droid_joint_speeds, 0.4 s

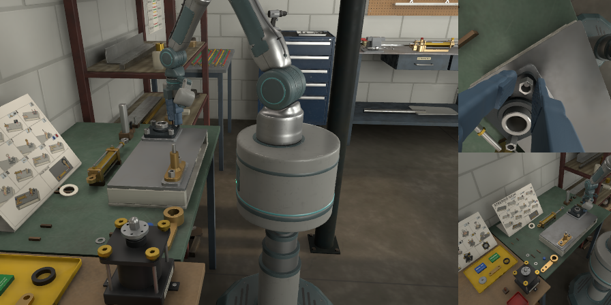R joints 26 25 124 0 31 -70, 422 -191 936, -1 0 -100, -70 72 0, 28. Torso joints 207. Base. Camera 69 1198 1441, 10 -91 -41, -99 -11 0

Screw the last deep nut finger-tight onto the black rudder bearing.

[0.06, 0.03, -0.02, 0.03, 0.00, -2.27, 0.69, 0.000, 0.000, 0.000, 0.000]
